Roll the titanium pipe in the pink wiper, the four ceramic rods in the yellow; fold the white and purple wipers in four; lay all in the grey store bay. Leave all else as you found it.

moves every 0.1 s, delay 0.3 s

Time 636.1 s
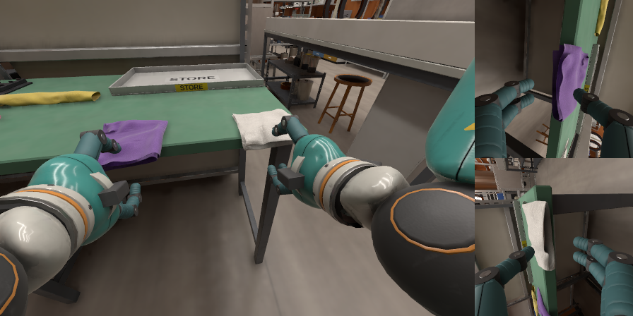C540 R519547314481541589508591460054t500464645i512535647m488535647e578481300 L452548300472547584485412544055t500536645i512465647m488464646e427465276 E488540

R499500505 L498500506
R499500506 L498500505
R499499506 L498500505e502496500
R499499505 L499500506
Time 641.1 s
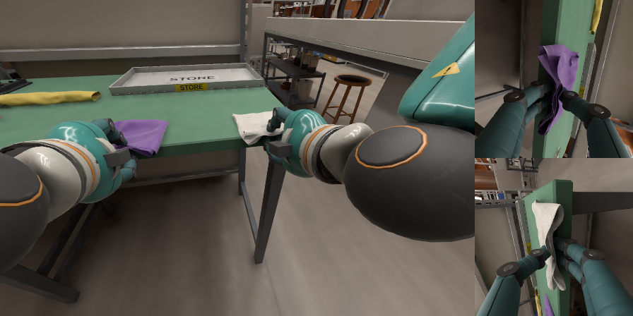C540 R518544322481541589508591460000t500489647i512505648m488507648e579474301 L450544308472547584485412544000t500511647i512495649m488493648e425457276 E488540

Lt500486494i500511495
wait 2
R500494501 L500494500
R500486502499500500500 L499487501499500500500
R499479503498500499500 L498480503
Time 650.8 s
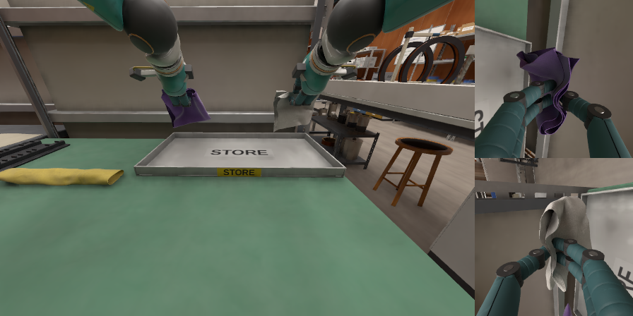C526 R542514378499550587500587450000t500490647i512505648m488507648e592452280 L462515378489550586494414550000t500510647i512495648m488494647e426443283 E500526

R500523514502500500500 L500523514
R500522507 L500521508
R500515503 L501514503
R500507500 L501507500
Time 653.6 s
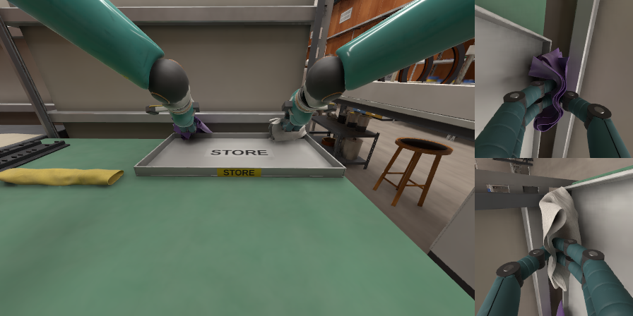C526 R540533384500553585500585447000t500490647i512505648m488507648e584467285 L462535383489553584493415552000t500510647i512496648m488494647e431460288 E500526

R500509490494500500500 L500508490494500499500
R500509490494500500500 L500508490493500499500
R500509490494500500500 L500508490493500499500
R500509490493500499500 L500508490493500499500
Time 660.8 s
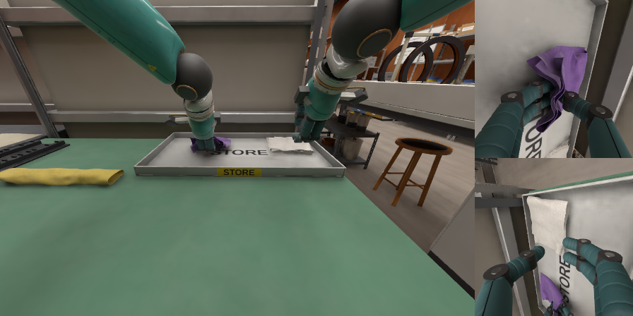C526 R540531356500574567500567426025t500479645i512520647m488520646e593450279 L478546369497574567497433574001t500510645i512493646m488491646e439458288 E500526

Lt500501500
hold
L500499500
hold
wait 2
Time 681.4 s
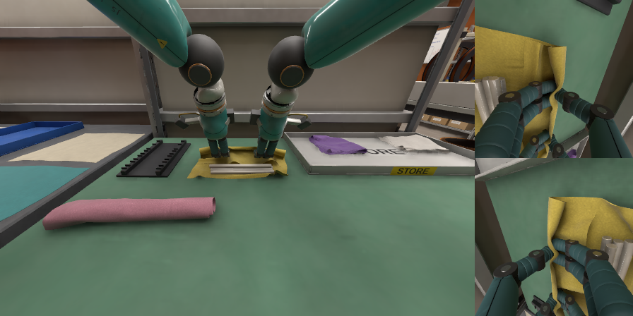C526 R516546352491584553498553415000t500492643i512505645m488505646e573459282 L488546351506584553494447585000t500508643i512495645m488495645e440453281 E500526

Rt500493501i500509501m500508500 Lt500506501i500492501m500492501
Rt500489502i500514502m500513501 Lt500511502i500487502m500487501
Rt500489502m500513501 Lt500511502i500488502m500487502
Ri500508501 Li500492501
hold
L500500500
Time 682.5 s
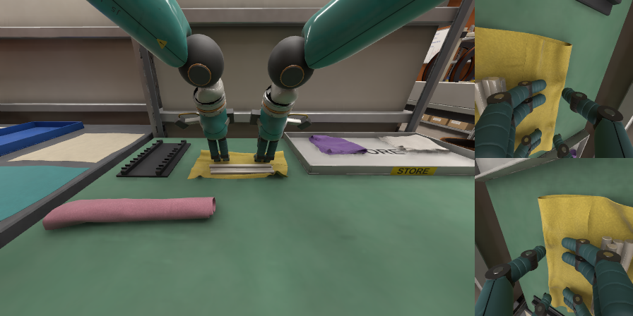C526 R516546352491584553497553415022t500480645i512519647m488519646e573459282 L488546351506584553494447585022t500520645i512481647m488481647e440453281 E500526

R500500504 L500500503
R500500505 L500500506
R500501507501500500500 L500501508501499500500
R500501510502501500500 L500501510502499500500
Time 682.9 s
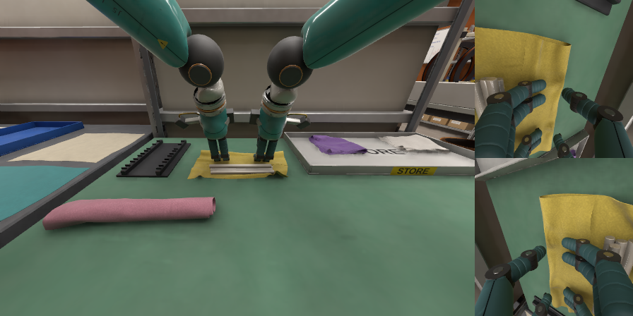C526 R516546353491584553497553415022t500480645i512519647m488519646e572459282 L488546352506584553494447585022t500520645i512481647m488481647e440453281 E500526

R500500512503501500500 L500500512503500500500
R500500513504500500500 L500500513504500500500
R500500513505500500500 L500500513505500500500
R500500513505500500500e493503501 L500500513505500500500
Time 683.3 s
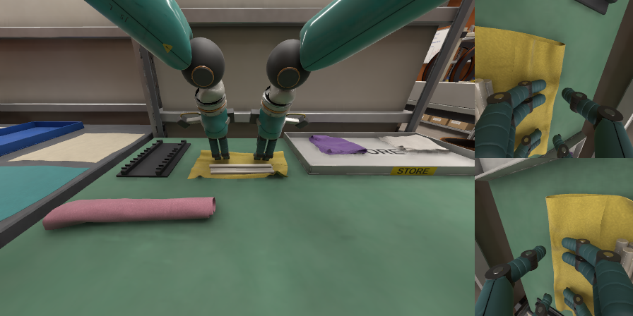C526 R516546356492584554497554416022t500480645i512519647m488519646e571461282 L488546355506584554493446584022t500520645i512481647m488481647e441455281 E500526

R500500513505500500500e493503501 L500500513505499500500
R499500513505501500500 L500499513505499500500
R500501513504501500500 L500500513505500500500
R500498512504500500500 L500498512505500500500
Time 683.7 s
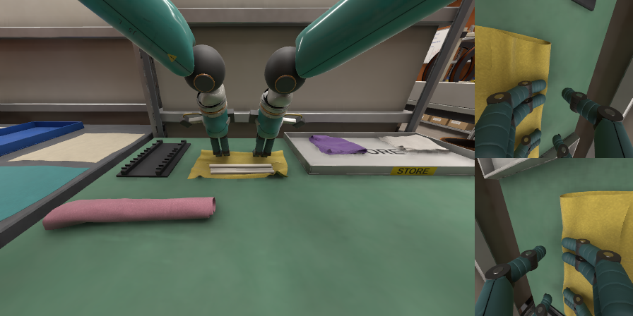C526 R516546362492580559497559420022t500480645i512519647m488519646e569463283 L488546361506580560494441580022t500520645i512481647m488481647e443458282 E500526

R500495510505500500500 L501495510504500500500
R500491507505501500500 L501491507504500500500
R500484503 L500485502
R500478498 L499479497e498481498
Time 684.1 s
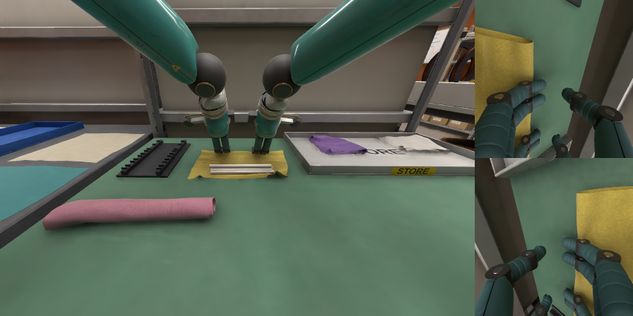C526 R516546367492576565496565424022t500480645i512519647m488519646e566465283 L488546367505575565493435576022t500520645i512481647m488481647e445460282 E500526

R500474490498500500500 L500474490499500500500
R500473482496499500500 L500473483496500500500
R500476475494499500500 L500476475493500500500
R500482469492499500500 L500482470491501500500
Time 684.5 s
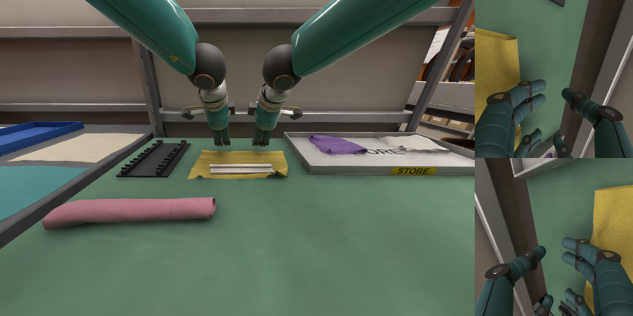C526 R516539369493573568496568427022t500480645i512519647m488519646e567462283 L488539368505573568493432573022t500520645i512481647m488481647e445456281 E500526

R500488467490499500500e512477493 L500488467491501500500e489476493
R500492469491499500500 L499492469491501500500
R501496481494500500500 L499497481494500500500
L500498494
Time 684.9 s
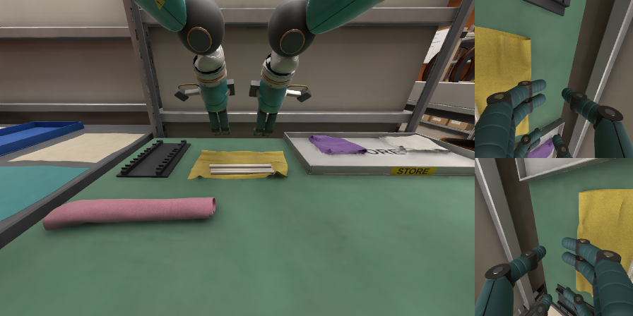C526 R516528356492579560497560420022t500480645i512519647m488519646e574449280 L488528356506580560493440580022t500520645i512481647m488481647e438442278 E500526

hold
hold
R493500492498500500500t500496500i500504500m500504500 L494500493497500500500t500504500i500496500m500496500
R486499483495499500500t500487500i500512500m500513500 L487500483495500500500t500513500i500487500m500488500
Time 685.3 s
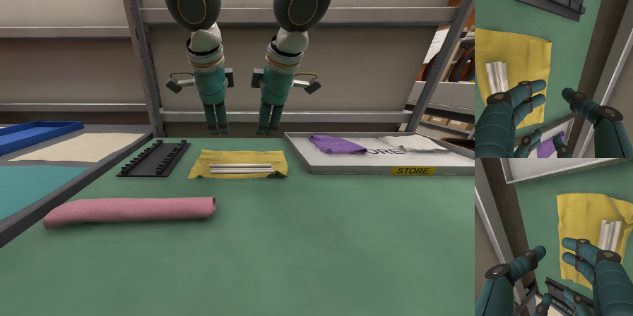C526 R516527350491583554497554416022t500480645i512519647m488519646e576446279 L488527349506583555493445584022t500520645i512481647m488481647e437439277 E500526

R479499475493499499500t500486500i500513500m500514500 L480499475493501500500t500514500i500486500m500487500
R475500470491499499500t500490500m500510500 L476500470490501501500t500510500
R473500467489499499500 L475500467489500501500
R474499467489499499500e483495500 L475500467489500500500e475489489
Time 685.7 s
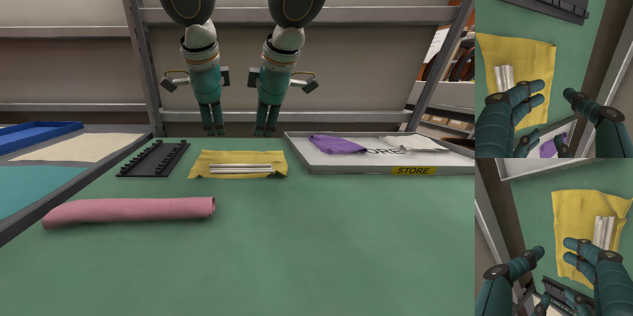C526 R513527346491585551497551414030t500476646i512523647m488523647e575445279 L485527345506585552493449586030t500524645i512477647m488477647e433437276 E500526

R473500466489499499500i500501500e482496500 L475499467489501500500
R473499467489499500500e483498501 L475499466489501501500
R474501467489499500500 L475501466489500501500
R474502467489498499500 L476503467489500500500
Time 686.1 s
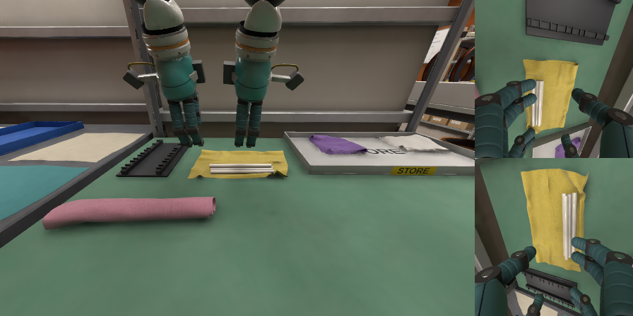C526 R501527330492593536500536407049t500466646i512532647m488532647e566443279 L474527329506593537494464593050t500534645i512467647m488468647e419432270 E500526

R475505467490498499500 L476505468489500500500
R475510468490499500500 L476510467489500500500
R476514468490499500500e480510502 L477515468490500500500
R478516470491498500500e480511501 L479517470491500500500
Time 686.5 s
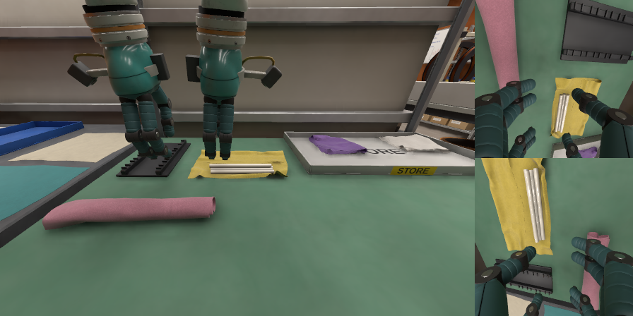C526 R491527317493597522502523403049t500466646i512533647m488533647e561444280 L465527316506597523495477597050t500534645i512467647m488467647e411431266 E500526

R483514477493499500500e485511501 L483514477493500500500
R488510484495499500500e490509501 L489510484495500500500
R494506492497499500500e495505501 L495506492
hold
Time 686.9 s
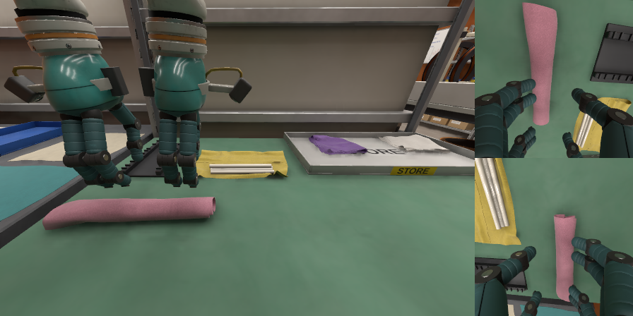C526 R480533302493599508504509400049t500466646i512533647m488533647e552448280 L455533301507599509495491600050t500534645i512467647m488467647e401433262 E500526

L500500500499500500500
L500499500
hold
L500501501
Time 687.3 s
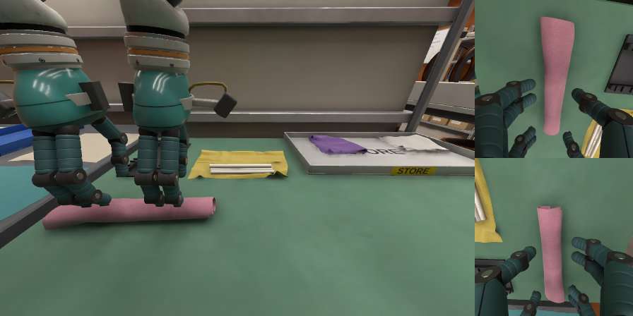C526 R477536298493600503505504400049t500466646i512533647m488533647e549451281 L452536297507600505495496600050t500534645i512467647m488467647e399434261 E500526

R500503501 L500504501
R500507502499500500500 L500507501499499500500
R500512503498499500500 L500511502
R500514503498498500500 L501514503499499500500
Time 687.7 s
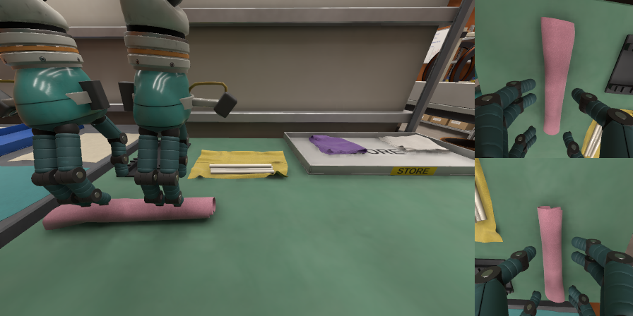C526 R477536298493600503505504400049t500466646i512533647m488533647e549451281 L452536297507600504495497600050t500534645i512467647m488467647e399434261 E500526

R500515503 L500515502498499500500
R500515501499499500500 L500515501
R500515500498500500500 L500515500499500500500
R500515500498500500500 L500515500498500500500
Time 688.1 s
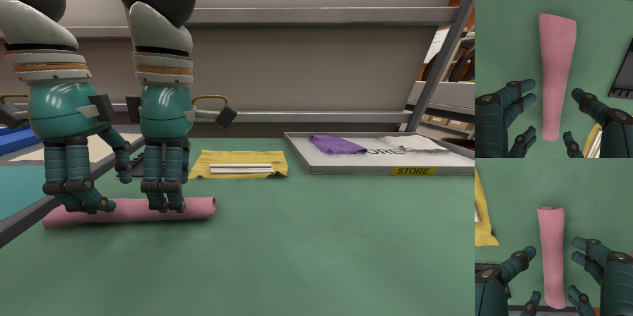C526 R477540299493600501506501400049t500466646i512533647m488533647e549455281 L452540298507600502494498600050t500534645i512467647m488467647e400437263 E500526

R500512500 L500512500
R500508500499500500500 L500508500e504502503
R500504500 L500504500
hold
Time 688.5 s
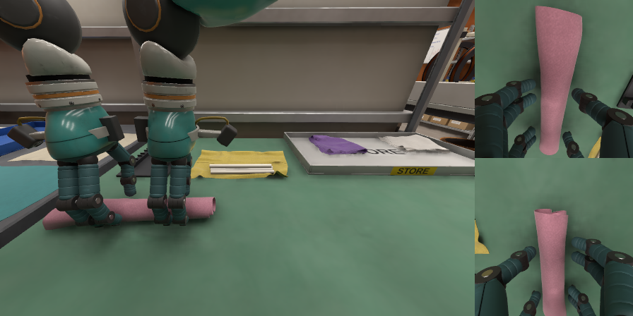C526 R477547299493600498507499400049t500466646i512533647m488533647e548460282 L452547298507600499493501600050t500534645i512467647m488467647e401441266 E500526

hold
hold
hold
Rt500505500i500495500m500495500 Lt500495500i500505500m500506500
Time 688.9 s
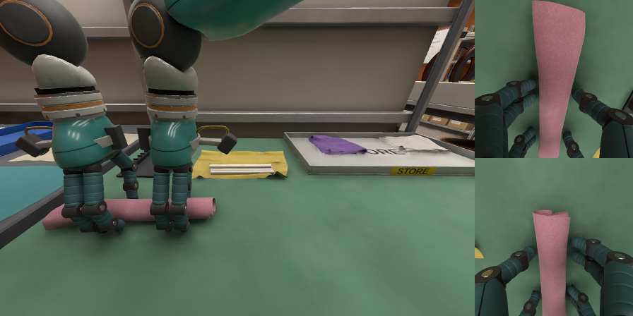C526 R477549299493600498507498400049t500466646i512533647m488533647e548462282 L452549298507600499493501600050t500534645i512467647m488467647e402442267 E500526

hold
Rt500505500i500495500m500495500 Lt500495500i500505500m500506500
Rt500505500i500495500m500495500 Lt500495500i500505500m500506500
Rt500505500i500495500m500495500 Lt500495500i500505500m500506500
Rt500505500i500495500m500495500 Lt500495500i500505500m500506500
Rt500505500i500495500m500495500 Lt500495500i500505500m500506500
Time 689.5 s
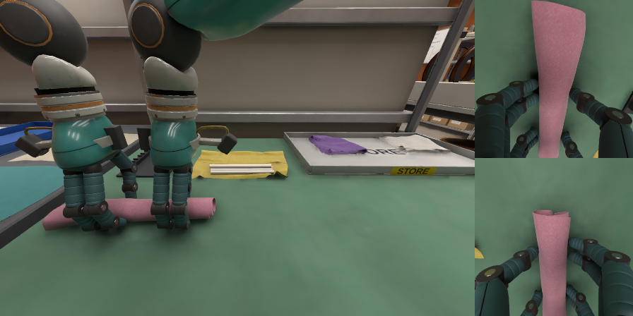C526 R477549299493600498507498400041t500470646i512528647m488528647e548462282 L452549298507600499493501600041t500530646i512471647m488473647e402442267 E500526

Rt500505500i500495500m500495500 Lt500495500i500505500m500506500
Rt500505500i500495500m500495500 Lt500495500i500505500m500506499
Rt500506500i500494500m500495500 Lt500495500i500505500m500507499
Rt500506500i500494500m500495500 Lt500494500i500505500m500503499
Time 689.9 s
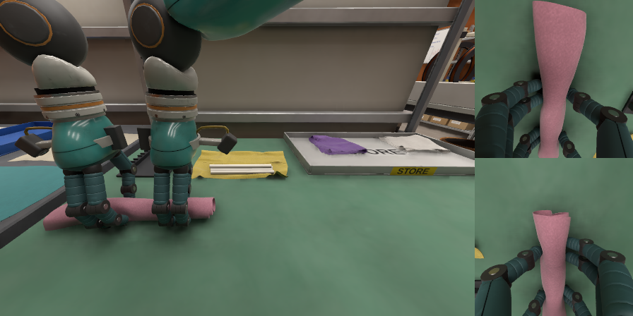C526 R477549299493600498507498400030t500476646i512523647m488523647e548462282 L452549298507600499493501600029t500524645i512476647m488479647e402442267 E500526

Rt500502499i500493499m500494499 Lt500499499i500505500
Ri500497499m500493499 Li500506500
Rm500493499 Li500507499
Rm500496499 Li500508499
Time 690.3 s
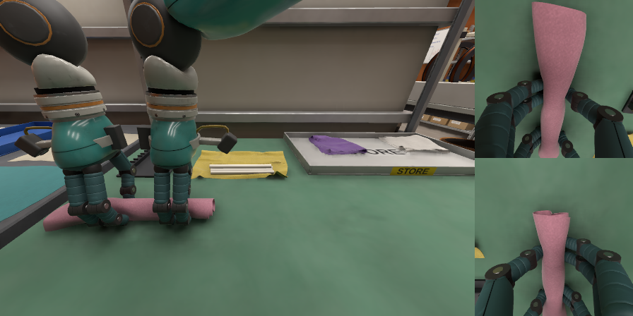C526 R477549299493600498507498400026t500478647i512521648m488520648e548462282 L452549298507600499493501600025t500522647i512480647m488479648e402442267 E500526

Rt500507498i500494498m500495498 Lt500498500i500508499
Rt500511496i500491497m500492497 Lt500496499i500504498m500503499
Rt500514495i500488496m500490496 Lt500492498i500507497m500506498
Lt500487496i500510496m500509497
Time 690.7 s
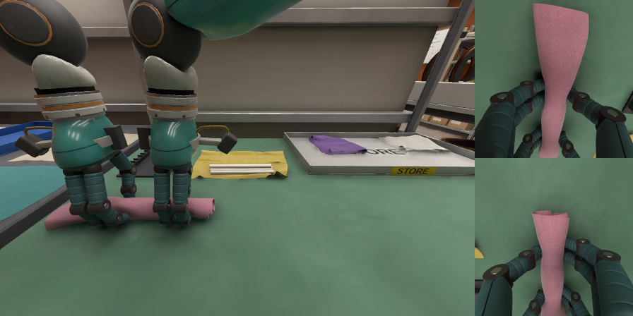C526 R477549299493600498507498400026t500476646i512520647m488519648e548462282 L452549298507600499493501600026t500524646i512483648m488481647e402442267 E500526

Lt500486496i500512496m500510497
hold
hold
hold
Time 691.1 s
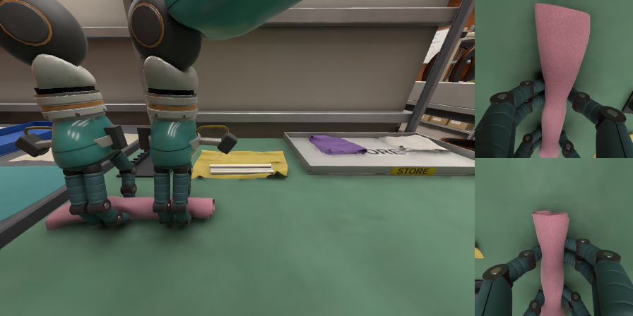C526 R477549299493600498507498400025t500477646i512519647m488519647e548462282 L452549298507600499493501600025t500524646i512483648m488481647e402442267 E500526

hold
hold
hold
Ri500490497
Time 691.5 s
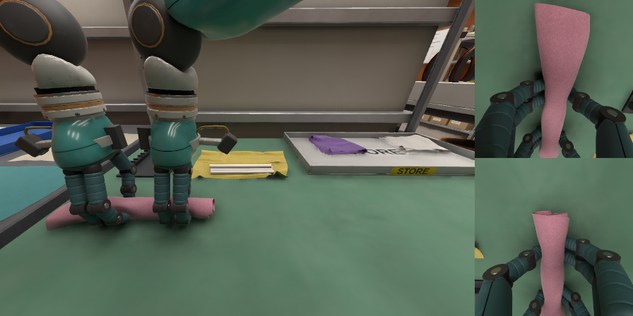C526 R477549299493600498507498400025t500477646i512519647m488519647e548462282 L452549298507600499493501600025t500524646i512483648m488481647e402442267 E500526

hold
hold
hold
hold
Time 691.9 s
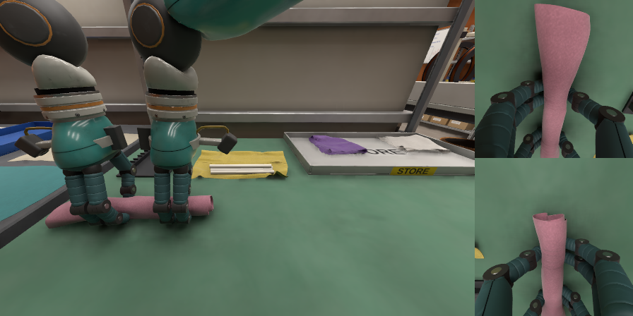C526 R477549299493600498507498400022t500478645i512518647m488518647e548462282 L452549298507600499493501600023t500523646i512484647m488482647e402442267 E500526

hold
hold
hold
hold
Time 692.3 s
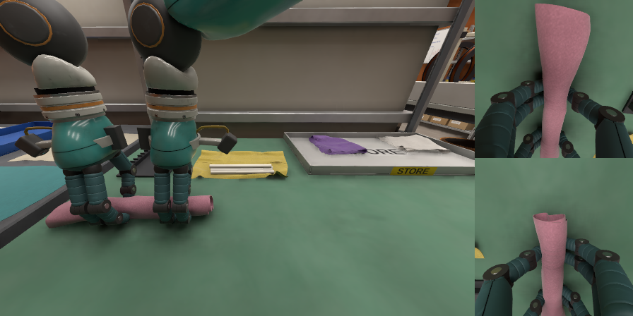C526 R477549299493600498507498400022t500478645i512518647m488518647e548462282 L452549298507600499493501600023t500523646i512484647m488482647e402442267 E500526

hold
hold
hold
hold
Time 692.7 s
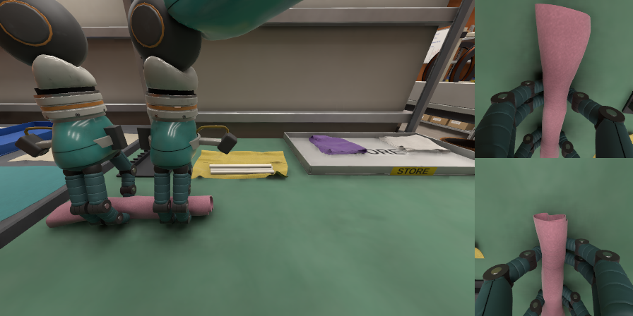C526 R477549299493600498507498400022t500478645i512518647m488518647e548462282 L452549298507600499493501600023t500523646i512484647m488482647e402442267 E500526

hold
R500499500 L500499500
R500498500 L500498500
R500497500 L500496500
R500496500 L500495500
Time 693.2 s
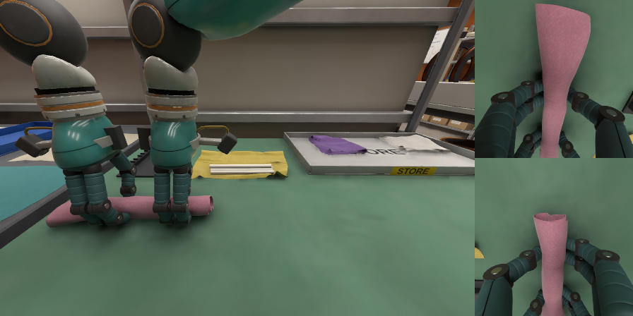C526 R477549299493600498507498400022t500478645i512518647m488518647e548462282 L452549298507600499493501600023t500523646i512484647m488482647e402442267 E500526

R500494500t500503499i500496499m500497499 L500494500
R501494500t500507498i500493498m500494498e500492500 L500494500
R501494500t500511496i500490496m500491497e499492499 L500494500
R500495500e500496500 L500494500
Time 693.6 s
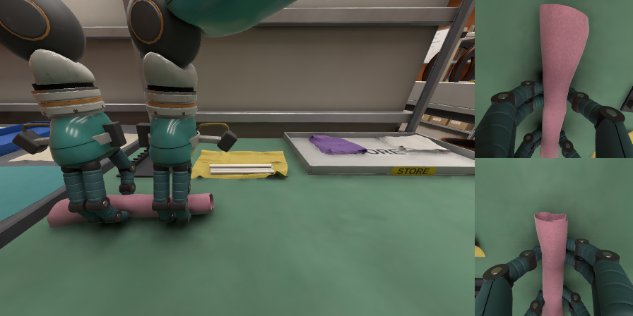C526 R477548299493600498507498400022t500478645i512518647m488518647e548461282 L452548298507600499493501600023t500523646i512484647m488482647e402442266 E500526

R500494500 L500494501
R500496499i500491497 L500497500
L500496500
R500499500 L500498500
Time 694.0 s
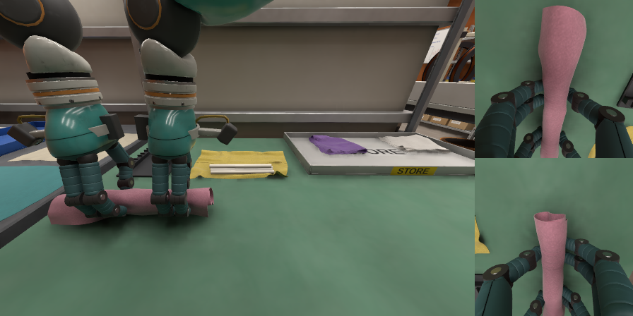C526 R477545299493600498507498400022t500478645i512518647m488518646e548458282 L452545298507600499493501600023t500523646i512484647m488482647e402440265 E500526

hold
hold
hold
hold
